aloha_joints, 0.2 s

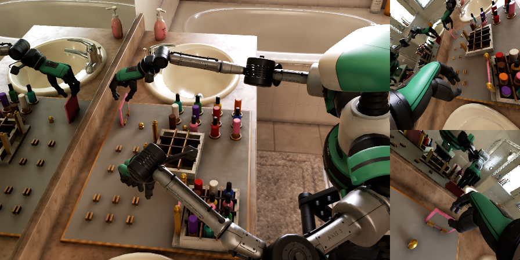R joints 86 26 -50 37 52 -47 4, 804 -314 113, 26 0 -97, 97 1 26, 21, tips 15 29 124, 24 64 125, 7 65 125, -10 40 66, -21 39 59. L joints 95 47 -64 78 101 -79 -30, 600 197 205, 0 -1 -100, -50 87 -1, 14, tips 15 -32 124, 24 -61 125, 6 -61 126, -10 -40 66, -21 -40 59. Torso joints 211. Base. Camera 391 873 972, 10 -76 -64, -99 -12 -1
[1.658, 0.818, -1.116, 1.354, 1.756, -1.380, -0.519, 0.14, 0.015, -0.032, 0.124, 0.024, -0.061, 0.125, 0.006, -0.061, 0.126, -0.010, -0.040, 0.066, -0.021, -0.040, 0.059, 1.498, 0.452, -0.878, 0.643, 0.908, -0.824, 0.069, 0.21, 0.015, 0.029, 0.124, 0.024, 0.064, 0.125, 0.007, 0.065, 0.125, -0.010, 0.040, 0.066, -0.021, 0.039, 0.059, 0.211, 0.000, 0.000, 0.000]

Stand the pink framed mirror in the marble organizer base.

[1.657, 0.819, -1.116, 1.355, 1.756, -1.380, -0.519, 0.14, 0.015, -0.032, 0.124, 0.024, -0.061, 0.125, 0.006, -0.061, 0.126, -0.010, -0.040, 0.065, -0.022, -0.040, 0.058, 1.471, 0.447, -0.875, 0.631, 0.907, -0.799, 0.062, 0.12, 0.015, 0.034, 0.124, 0.024, 0.060, 0.125, 0.007, 0.061, 0.125, -0.010, 0.040, 0.065, -0.021, 0.039, 0.058, 0.211, 0.000, 0.000, 0.000]
